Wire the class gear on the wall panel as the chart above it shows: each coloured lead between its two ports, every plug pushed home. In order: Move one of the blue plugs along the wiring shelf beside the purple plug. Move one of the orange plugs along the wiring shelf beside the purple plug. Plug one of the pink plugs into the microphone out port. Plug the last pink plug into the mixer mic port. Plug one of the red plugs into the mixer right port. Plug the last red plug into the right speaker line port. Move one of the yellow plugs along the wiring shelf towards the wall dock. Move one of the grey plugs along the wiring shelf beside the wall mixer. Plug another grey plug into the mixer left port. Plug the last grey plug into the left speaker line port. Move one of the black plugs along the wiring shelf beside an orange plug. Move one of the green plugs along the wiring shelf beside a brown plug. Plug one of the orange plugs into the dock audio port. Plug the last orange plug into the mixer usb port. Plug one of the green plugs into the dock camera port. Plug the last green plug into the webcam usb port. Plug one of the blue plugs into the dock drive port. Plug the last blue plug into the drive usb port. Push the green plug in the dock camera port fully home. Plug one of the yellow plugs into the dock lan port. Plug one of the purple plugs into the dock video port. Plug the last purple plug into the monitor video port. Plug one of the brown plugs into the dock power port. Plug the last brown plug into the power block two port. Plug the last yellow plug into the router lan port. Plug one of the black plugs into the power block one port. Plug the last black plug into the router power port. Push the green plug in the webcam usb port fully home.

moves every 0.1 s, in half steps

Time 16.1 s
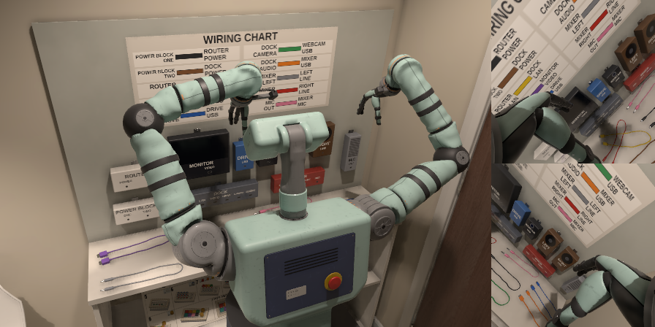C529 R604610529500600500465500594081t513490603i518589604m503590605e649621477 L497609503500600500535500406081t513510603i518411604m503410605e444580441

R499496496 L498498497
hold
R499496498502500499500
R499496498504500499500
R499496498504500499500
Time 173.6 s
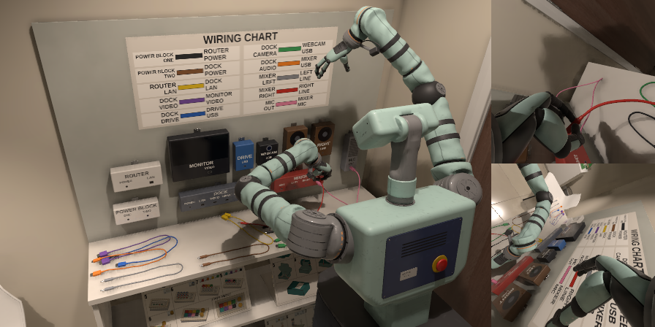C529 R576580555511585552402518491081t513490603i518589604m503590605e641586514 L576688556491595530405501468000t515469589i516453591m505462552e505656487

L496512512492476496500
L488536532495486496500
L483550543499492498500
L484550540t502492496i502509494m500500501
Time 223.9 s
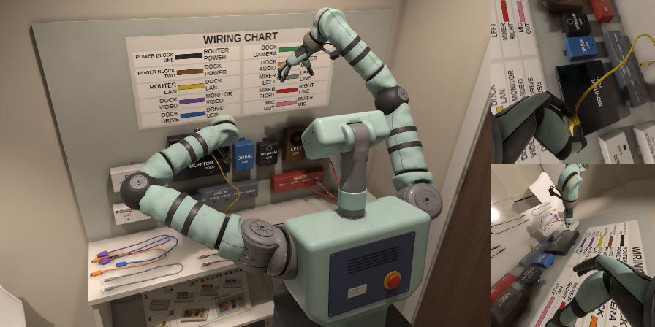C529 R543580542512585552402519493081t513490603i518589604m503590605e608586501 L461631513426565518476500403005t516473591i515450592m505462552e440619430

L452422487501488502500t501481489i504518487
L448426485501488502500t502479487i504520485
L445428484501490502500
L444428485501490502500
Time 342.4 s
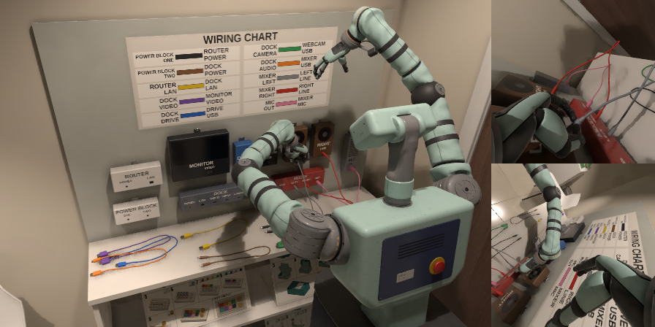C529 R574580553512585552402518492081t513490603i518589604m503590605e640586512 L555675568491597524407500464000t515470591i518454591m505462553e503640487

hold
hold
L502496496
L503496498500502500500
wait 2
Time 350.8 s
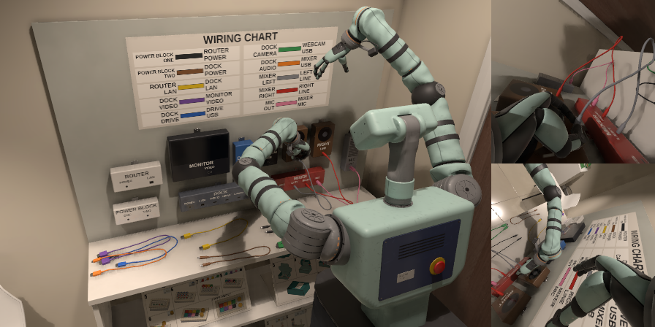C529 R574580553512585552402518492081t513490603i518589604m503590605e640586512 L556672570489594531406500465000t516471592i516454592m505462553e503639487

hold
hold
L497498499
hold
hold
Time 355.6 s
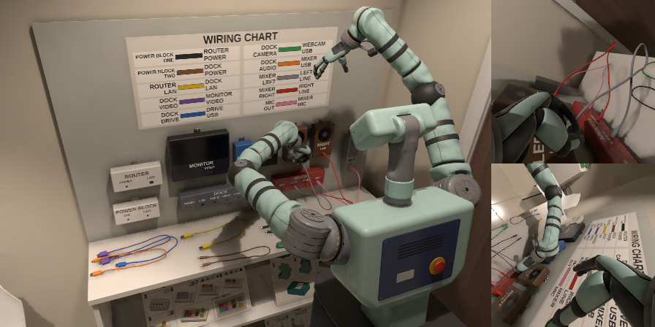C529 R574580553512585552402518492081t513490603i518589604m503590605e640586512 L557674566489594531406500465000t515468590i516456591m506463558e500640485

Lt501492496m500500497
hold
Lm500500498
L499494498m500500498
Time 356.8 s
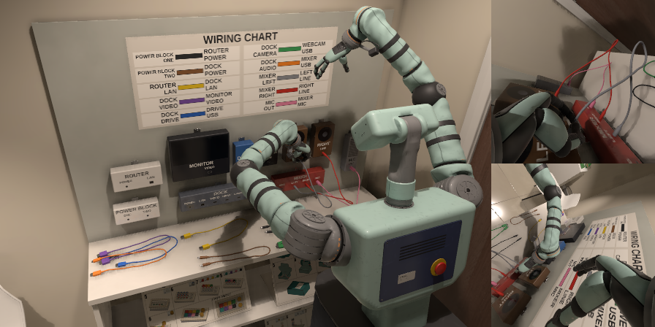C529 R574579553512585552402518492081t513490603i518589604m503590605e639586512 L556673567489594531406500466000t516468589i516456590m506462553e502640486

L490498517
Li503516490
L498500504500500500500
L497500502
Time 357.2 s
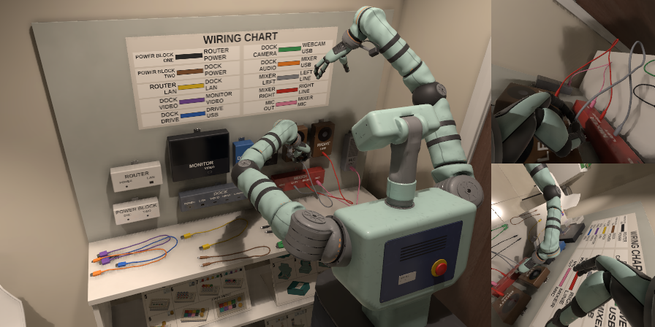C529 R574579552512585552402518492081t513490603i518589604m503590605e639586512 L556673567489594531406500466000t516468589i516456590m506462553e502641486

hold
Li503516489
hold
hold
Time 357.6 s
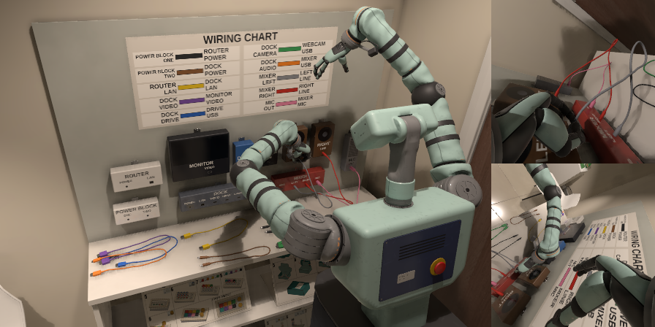C529 R574580553512585552402518492081t513490603i518589604m503590605e639586512 L556673567489594532406500466000t516468589i516457590m506462553e502640486

hold
hold
hold
hold
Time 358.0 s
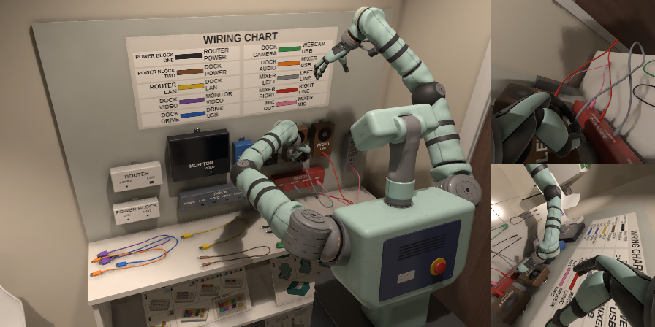C529 R574580553512585552402518492081t513490603i518589604m503590605e639586512 L556673567489594531406500466000t516468589i516457590m506462553e502640486

L493496505
L493496507
L492496510
L492498513
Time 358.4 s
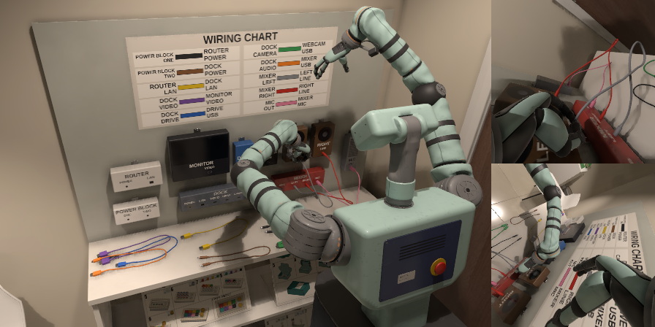C529 R574580553512585552402518492081t513490603i518589604m503590605e639586512 L556673567489594531406500466000t516468589i516457590m506462553e502640486

L490498514
L491498516
L491498518
L489498520
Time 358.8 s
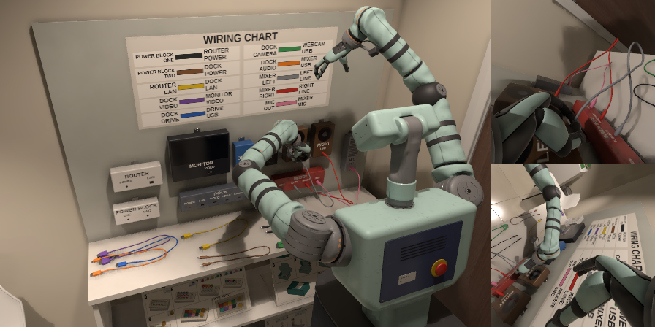C529 R574579552512585552402518492081t513490603i518589604m503590605e639586512 L556673568489594532406500466000t517468589i516457590m506462553e503641487

L488498521
L487498523
L487498526
L485498527
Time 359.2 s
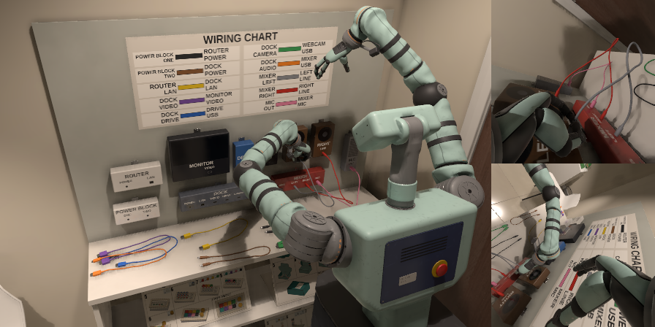C529 R575579551512584552402518492081t513490603i518589604m503590605e639586512 L557673568489594532406500467000t517468589i517457589m506462553e504641487

L484498530
L498504508500500500500
L498506511
hold
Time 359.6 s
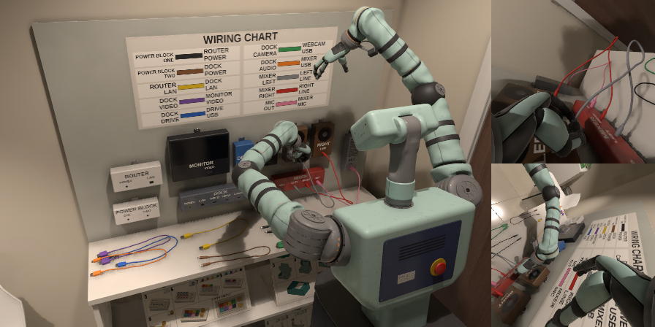C529 R574580553512585552402518492081t513490603i518589604m503590605e639586512 L557674568489594533406501467000t517468589i517458589m506462553e503642487

Li503514491
L502490499497500499500t500483489i503514489
L503488491t500482488i503515488
hold
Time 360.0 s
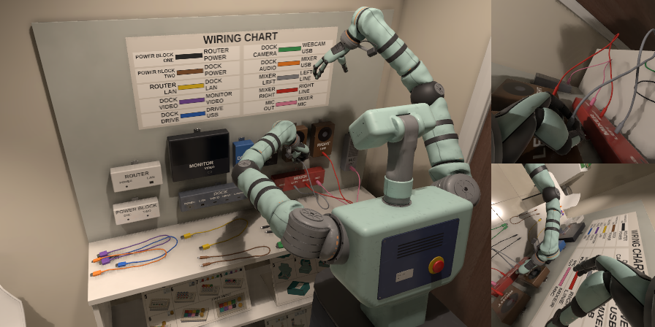C529 R574580554512585552402519492081t513490603i518589604m503590605e640586512 L556675570489594531406500467000t517465590i516459591m506462553e503642487

hold
Lt500483489i503514489
hold
Lt500484489
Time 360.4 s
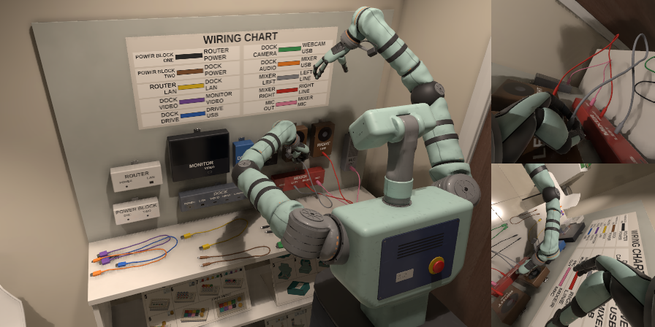C529 R574580554512585552402519492081t513490603i518589604m503590605e640586512 L556675570489594531406500467000t517465591i516459591m506462553e503641487

Lt500485490i503513490m500500501
hold
hold
hold
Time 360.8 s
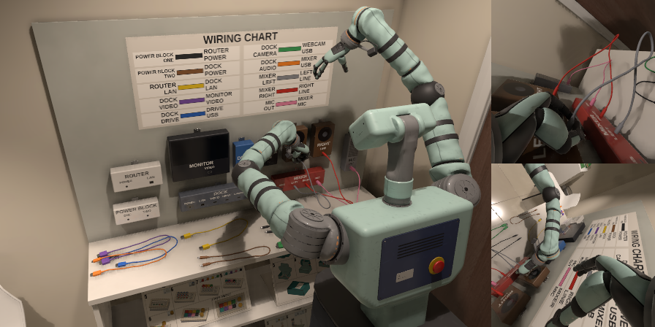C529 R574580554512585552402518492081t513490603i518589604m503590605e640586512 L556675570489594531406500467000t517465591i516459591m506462553e503641487

hold
hold
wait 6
L502496496
hold
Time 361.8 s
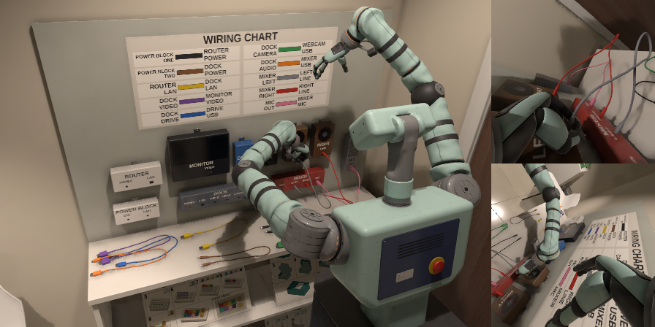C529 R574580554512585552402518492081t513490603i518589604m503590605e640586512 L556675570489594531406500467000t517465591i516459591m506462553e503642487

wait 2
L501496497
hold
L502496496t500485489
Lt500486489i503512489
hold
L501496497t501485487i504512488
Li504513488
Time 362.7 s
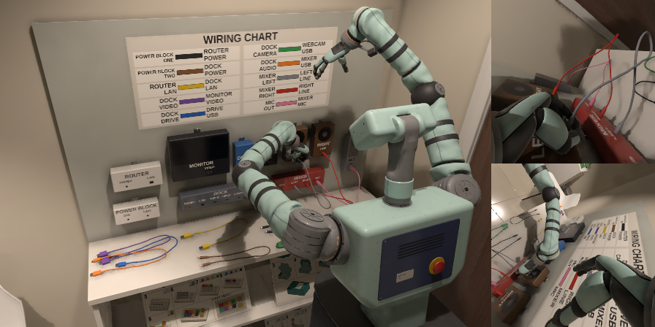C529 R574580553512585552402518492081t513490603i518589604m503590605e640586512 L556675570489594531406500467000t517465590i516458590m506462554e503642487

Lt501486487i504512488m500500499
hold
L502494496t500488489i503510490
L504490495t499495494i501503495m500500502
L504488492t498507500i499490501m500501504
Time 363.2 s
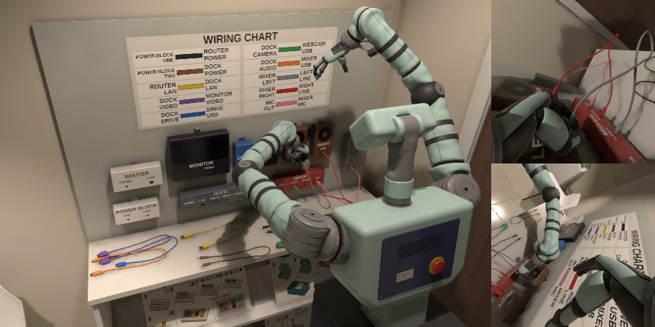C529 R574580554512585552402518492081t513490603i518589604m503590605e640586512 L556675570489594531406500467000t518465588i516458589m506462553e504642487

Lt497515501i498483503m500501508
Lt497514502m500501507
Li499491502
Lt499502501i500499501m500500503
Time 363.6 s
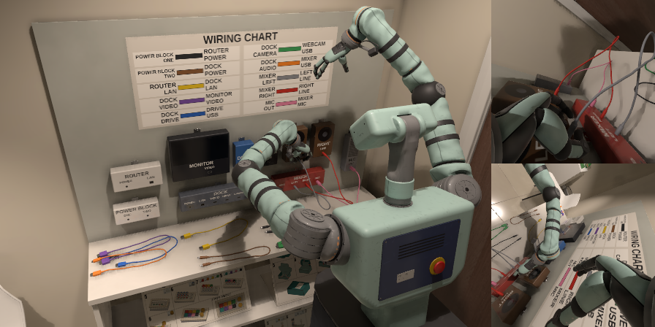C529 R574580553512585552402518492081t513490603i518589604m503590605e640586512 L556674569489594531406500467015t514480590i515442592m506464561e503641487

Lt500498500
Lt500497500i500502500
Lt500497500i500502500
L501494497503500501500
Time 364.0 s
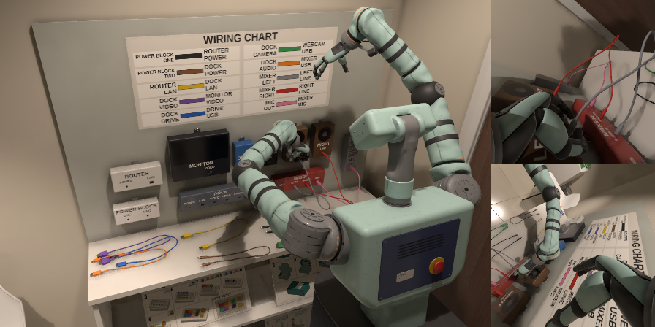C529 R574580554512585552402518492081t513490603i518589604m503590605e640586512 L556674570489594531406500467011t514477590i515444592m506464563e503641487

L501488497507498503500t500498500i500502500
L498486497507498503500
L498486497507498503500
L499490498
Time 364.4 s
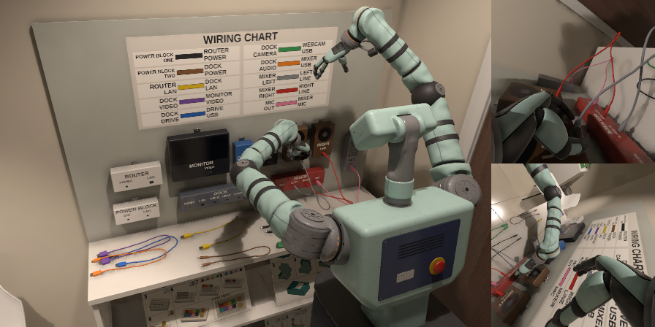C529 R574580553512585552402518492081t513490603i518589604m503590605e640586512 L556672570487592536406500465008t514475590i515446592m506464563e502640486

L499494498503500501500
Lt500499500i500501499
hold
Li500501500
hold
L498498497501500502500
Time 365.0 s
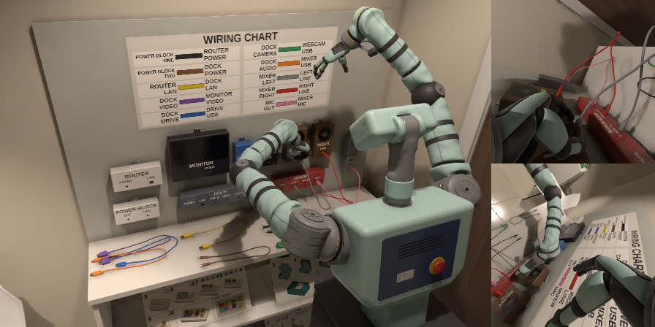C529 R574580553512585552402518492081t513490603i518589604m503590605e640586512 L555672570487592536406500465007t515474590i515446592m506464563e502640486

L498500497
L498502497
hold
L499498498500498500500
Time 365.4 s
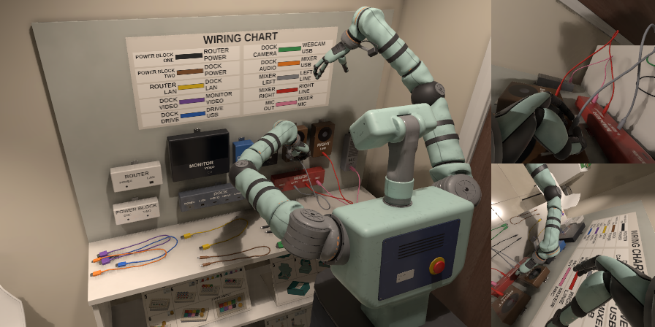C529 R574580553512585552402518492081t513490603i518589604m503590605e640586512 L555673570486592537406500465007t515474590i515447592m506464563e501641486

hold
hold
Li500502500
Lt500497500i501505500
Li501505500
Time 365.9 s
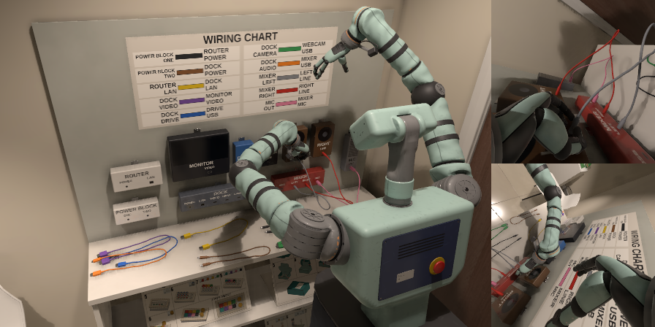C529 R574580553512585552402518492081t513490603i518589604m503590605e640586512 L555673570486592537406500465006t514474590i515447592m506464563e501641486

Lt500497500i501505500
Lt500497500i500505500
Li500500499
Lt500501500i500502499
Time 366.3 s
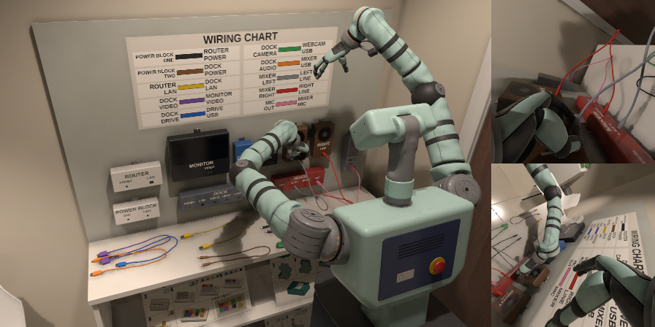C529 R574580553512585552402518492081t513490603i518589604m503590605e640586512 L555673570486592537406500465000t514471591i515452593m506464563e501641486

L501498497t501492495i502510494m500500498
Lt502485491i504517489m500500497
Lt503481487i505519485
Lm500500497
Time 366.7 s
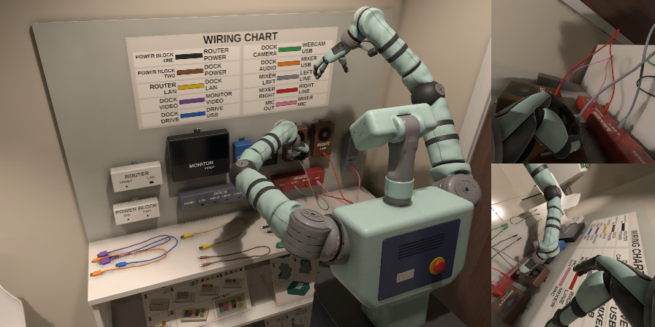C529 R574580553512585552402518492081t513490603i518589604m503590605e640586512 L555673570486592537406500465000t515471590i515453592m506464560e501641486

Lt503480487i505520485m500500497
hold
Lm500500497
Lt503480486
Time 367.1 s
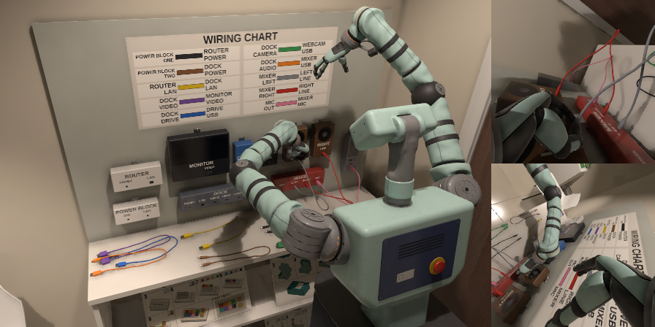C529 R574580553512585552402518492081t513490603i518589604m503590605e640586512 L555673570486592537406500465000t515470590i515453592m506464557e501641486

hold
Lm500500498
L500496500500502500500
L498496501
L497498502m500499498
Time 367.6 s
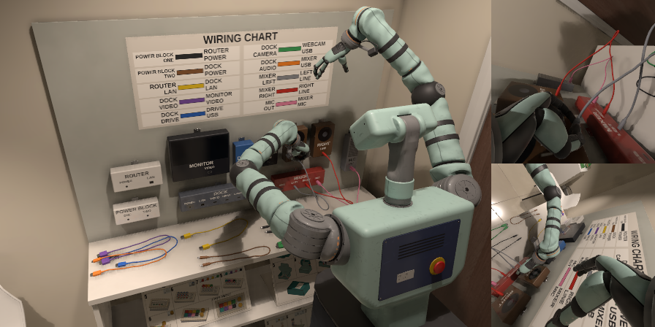C529 R574580553512585552402518492081t513490603i518589604m503590605e640586512 L555673570487592536406500466000t515470590i515453592m506463554e502641486

L496498505
L493498507
L493496507
L493496507
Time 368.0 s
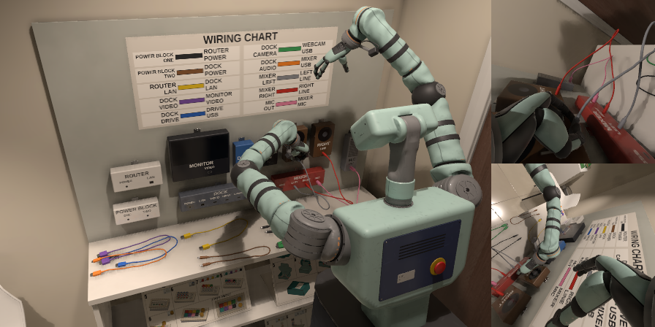C529 R574580553512585552402518492081t513490603i518589604m503590605e640586512 L555673570487592536406500466000t516469590i516454592m506462553e502641486

L491496508
L491496511
Lt501482488
hold
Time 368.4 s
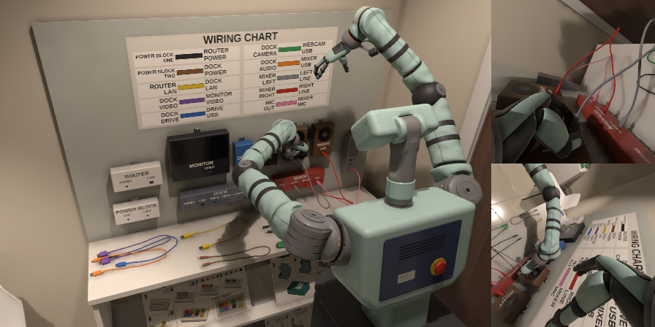C529 R574580553512585552402518492081t513490603i518589604m503590605e639586512 L554673572486592537406500466000t517469589i516454592m506462553e503641487

hold
hold
L498496497t500484491i505519486
L501498494500500500500t499492496i502509494
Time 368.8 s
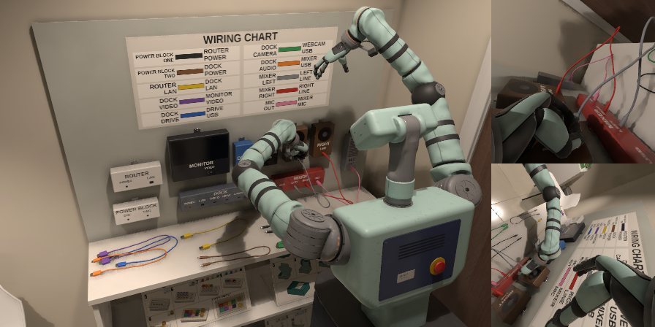C529 R574580553512585552402518492081t513490603i518589604m503590605e640586512 L554673572486592537406500466000t517469589i515454592m506462553e503641487

L502498496t501500500i500501500
L502494496t501501500i500499500
L503484491t501502500i500498500
L505472487t501502499i500498499
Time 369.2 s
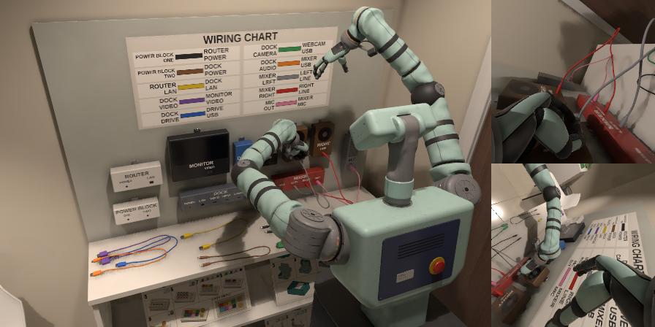C529 R574580554512585552402518492081t513490603i518589604m503590605e640586512 L554672571486592537406500466001t517471589i515452593m506462553e503641486

L508460480t500504499i499497499
L511448470t499503501i499495500m500501504
L515438455501498502500t498502502m500502506
L521434442503494501500i500498500m499501507
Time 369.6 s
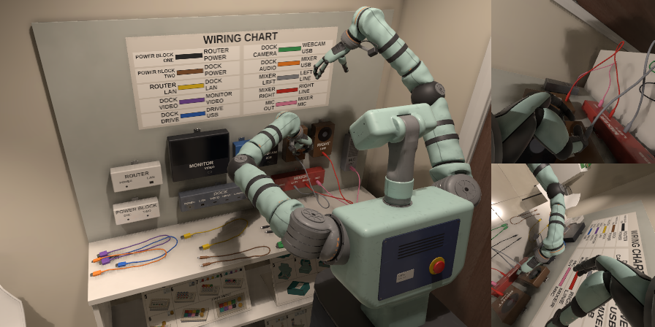C529 R574580553512585552402518492081t513490603i518589604m503590605e640586512 L557662565486592537406500465006t517474590i515447592m506464556e500634484

L525450437507484503500t498500501m499500505
L526474436511474505500m500499504
L524486440512470506500m500500502
L523492448511470505500m500500502e500454486
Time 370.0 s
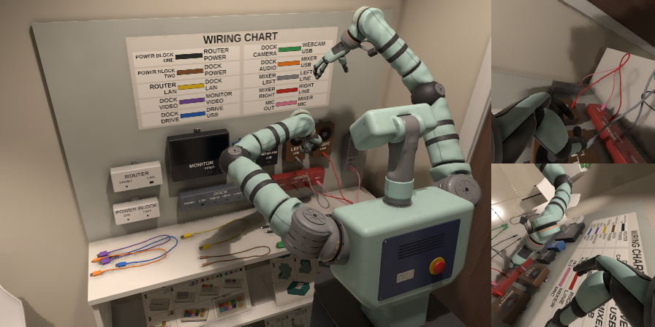C529 R574580553512585552402518492081t513490603i518589604m503590605e640586512 L561655553478589541412500452006t515474591i515447592m505464561e495624479

L516494467507482503500
L506496488501494502500
hold
hold
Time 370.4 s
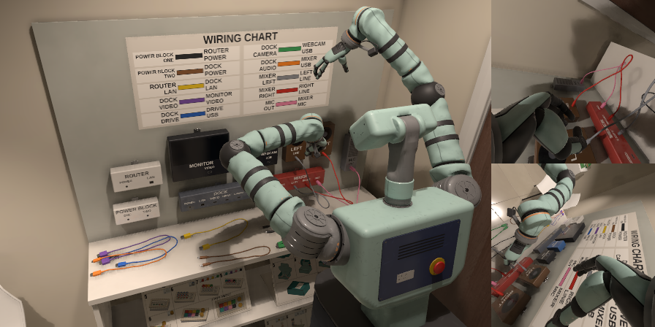C529 R574580553512585552402518492081t513490603i518589604m503590605e639586512 L563654548471586541418500442006t515474591i515447592m505464562e495620477

hold
hold
hold
L502498496
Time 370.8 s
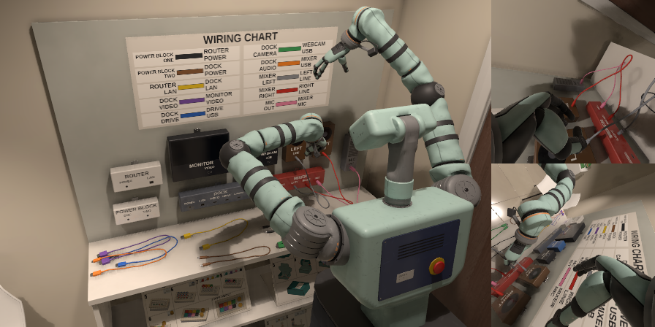C529 R574580553512585552402518492081t513490603i518589604m503590605e639586512 L563654548471586541418500442006t515474591i515447592m505464562e495620477

hold
L501498497
hold
hold
L470500482498484497500t500501500i500499500
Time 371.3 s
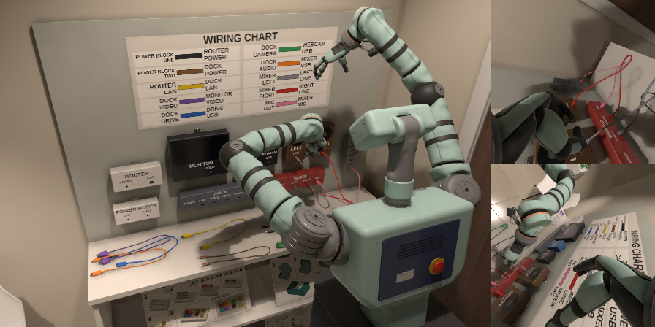C529 R574580553512585552402518492081t513490603i518589604m503590605e639586512 L563655547471587540419500441006t515474591i515447592m505464562e495620477

L440502466495470493500
L430502461495466493500
L430504461495464493500t500501500
L430504461494464495500
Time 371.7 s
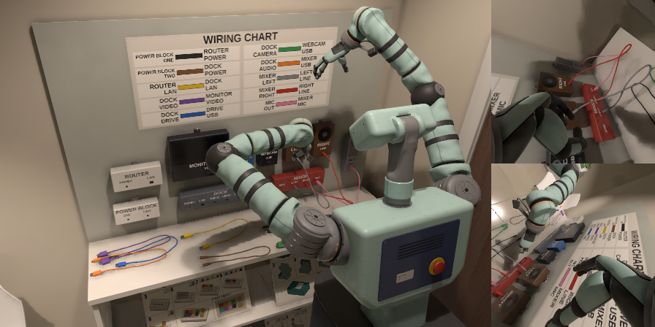C529 R574580553512585552402518492081t513490603i518589604m503590605e639586512 L547656539467590529437502422008t515475591i515446592m505464562e487618468

L431504463493464493500
L435508465494464492500
L437516465494464495500
L442534469495464496500
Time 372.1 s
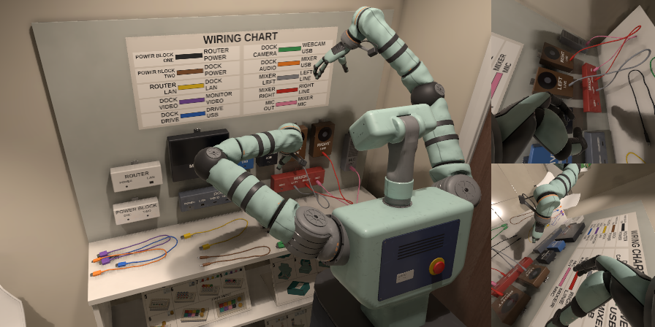C529 R574580553512585552402518492081t513490603i518589604m503590605e639586512 L534659532465592518457501409008t515475591i515446592m505464562e480616458

L450554474495464496500
L469574483498468497500
L487590492499472498500
L498600497498476501500
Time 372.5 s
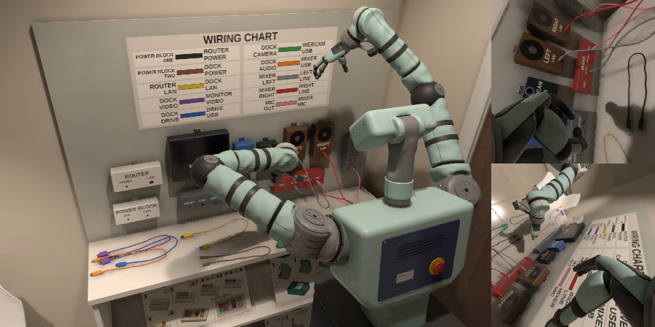C529 R574580553512585552402519492081t513490603i518589604m503590605e639586512 L526678528465593506483500401008t515475591i515446592m505464562e477622458

L502602499498480501500
L502600499500480500500
L503600498501482502500
L503600498501488502500
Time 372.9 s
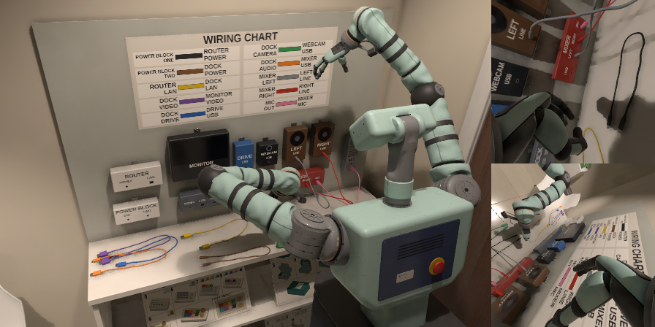C529 R574580553512585552402518492081t513490603i518589604m503590605e639586512 L526702528464593501498500400008t515475591i515446592m505464562e480635466

L502598499502494499500e511562519
L502586499
L501570497
L501540497
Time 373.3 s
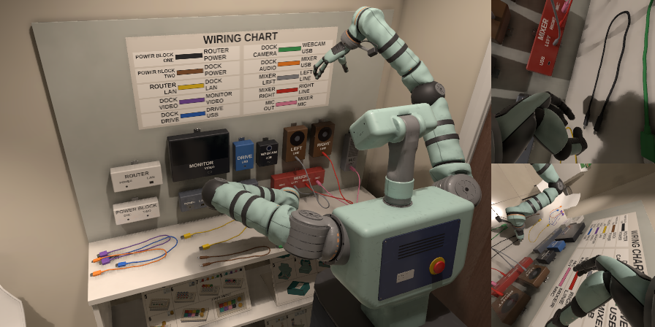C529 R574580553512585552402519492081t513490603i518589604m503590605e640586512 L526720528464593500499500400008t515475591i515446592m505464562e482647469

hold
hold
hold
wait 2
L500496500
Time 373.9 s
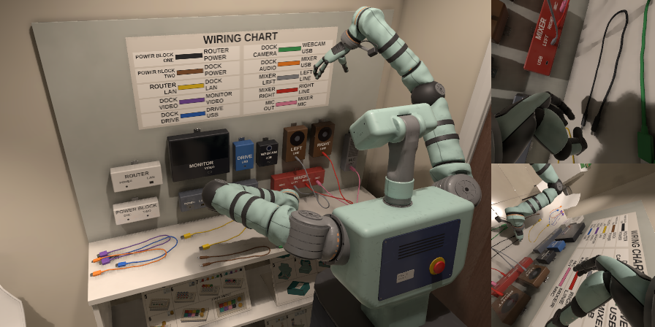C529 R574580553512585552402518492081t513490603i518589604m503590605e640586512 L526720528464593501499500400008t515475591i515446592m505464562e482648469

hold
hold
hold
L502518499500508493500
L502536496498516487500
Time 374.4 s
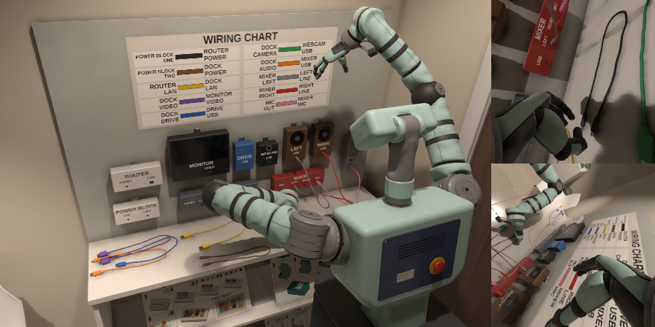C529 R574580553512585552402518492081t513490603i518589604m503590605e640586512 L526722528466594501497500400008t515475591i515446592m505464562e481649468

L501536497499514488500
L501530497500508493500
L501522497499504496500
L502516499
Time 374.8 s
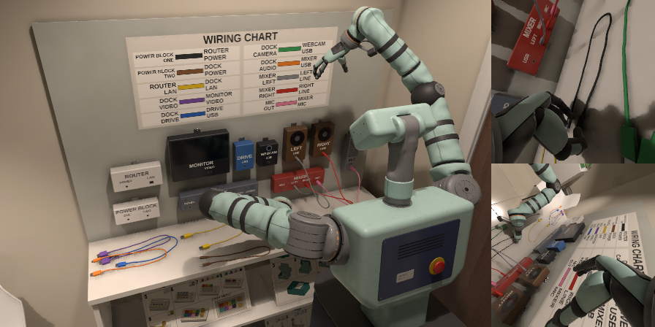C529 R574580553512585552402519492081t513490603i518589604m503590605e640586512 L526729528472596502490499401008t515475591i515446592m505464562e480654466

L502514499
L502508499
L502502499
hold
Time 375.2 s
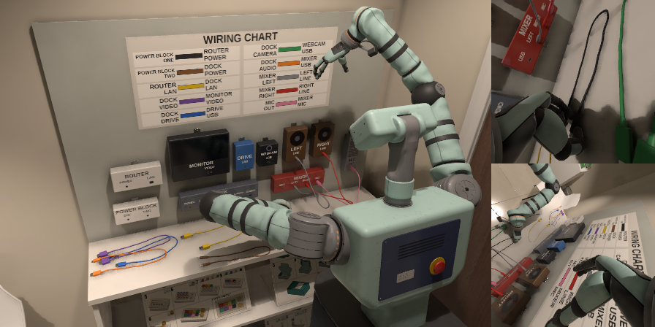C529 R574580553512585552402518492081t513490603i518589604m503590605e640586512 L526732528473596503489500401008t515475591i515446591m505464562e480655466

hold
Lt500495500i500505500
hold
L502498496
Li500504501
